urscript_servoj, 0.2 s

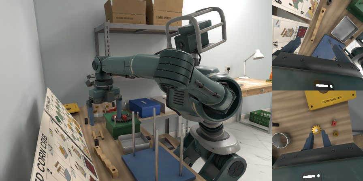R joints 110 71 -110 72 -85 68 -12, 545 -538 124, 38 -2 -92, 20 -97 10, 27. L joints 120 32 -106 95 -65 88 -1, 460 129 201, 0 -1 -100, -87 -50 0, 110. Torso joints 303. Base. Camera 455 783 455, -17 -96 -22, -98 18 -2
servoj([1.9125, 1.2344, -1.9254, 1.2556, -1.4753, 1.1817, -0.2158]) # right
rq_move(191) # right
servoj([2.0908, 0.5624, -1.8553, 1.6611, -1.1358, 1.5369, -0.0216]) # left
rq_move(0) # left
set_torso([0.303])
set_base([0.000, 0.000, 0.0000])

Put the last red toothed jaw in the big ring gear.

servoj([1.8280, 1.2013, -1.9158, 1.1094, -1.4370, 1.0757, -0.1768]) # right
servoj([2.0907, 0.5622, -1.8552, 1.6602, -1.1354, 1.5374, -0.0224]) # left
